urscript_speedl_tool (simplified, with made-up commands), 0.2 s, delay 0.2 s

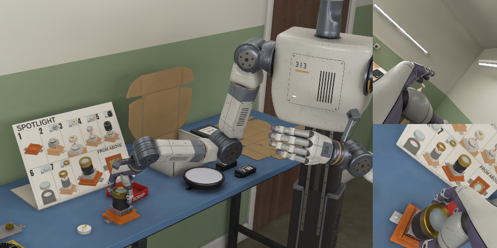R -174 966 1847, 0 100 -1, -68 0 73, 68, tips 15 5 124, 24 88 126, 6 89 125, -10 41 66, -22 39 60. L 232 520 1341, -97 -10 24, 19 39 90, 96, tips 15 12 123, 21 -106 124, 4 -106 125, -13 -107 122, -28 -104 102. Base. Camera 1043, 2 35 93, 100 -4 0

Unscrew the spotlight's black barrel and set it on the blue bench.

right: speedl(in_tool([0.001, 0.002, 0.000, 0.02, 0.01, 1.99]), a=5)
right: rq_move(102)
right: set_thumb([0.000, 0.010, 0.000])
right: set_index([0.000, -0.010, 0.000])
right: set_middle([0.000, -0.005, 0.000])
right: set_ring([0.000, 0.000, 0.000])
right: set_little([0.000, 0.000, 0.000])
left: speedl(in_tool([0.000, 0.000, 0.000, 0.00, 0.00, 0.00]), a=5)
left: rq_move(0)
left: set_thumb([0.000, 0.000, 0.000])
left: set_index([0.000, 0.000, 0.000])
left: set_middle([0.000, 0.000, 0.000])
left: set_ring([0.000, 0.000, 0.000])
left: set_little([0.000, 0.000, 0.000])
set_base([0.000, 0.000, 0.00])
